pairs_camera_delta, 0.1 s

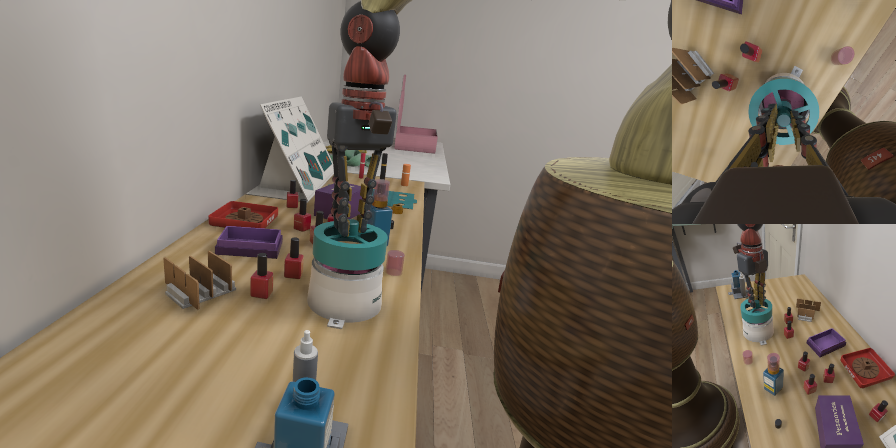R 26 -7 696, -8 94 34, 95 -3 30, 21. Base. Camera 382, 7 -94 -34

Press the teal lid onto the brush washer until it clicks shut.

position x=+0 y=+1 z=+0 rotation rx=+0.3 ry=+0.0 rz=+0.0 grip=-20 | base forward=+0 left=+0 turn_left=+0.0
